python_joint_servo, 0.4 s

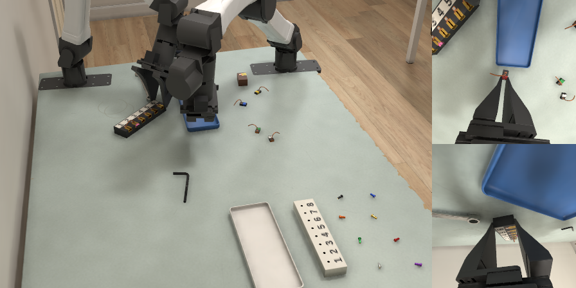R joints 64 14 113 62 122 108, 235 -65 22, 42 -36 -83, 66 75 1, 39. L joints 35 52 45 88 82 32, 375 21 64, -16 -7 -98, 3 100 -7, 9. Camera 1439 -38 731, -81 8 -58, 11 99 -2
right.servo_j([1.121, 0.239, 1.980, 1.089, 2.134, 1.891])
right.gripper.move(0.039)
left.servo_j([0.610, 0.901, 0.793, 1.541, 1.424, 0.563])
left.gripper.move(0.009)

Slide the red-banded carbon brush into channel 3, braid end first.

right.gripper.move(0.035)
left.servo_j([0.666, 0.950, 0.796, 1.440, 1.327, 1.146])
left.gripper.move(0.004)
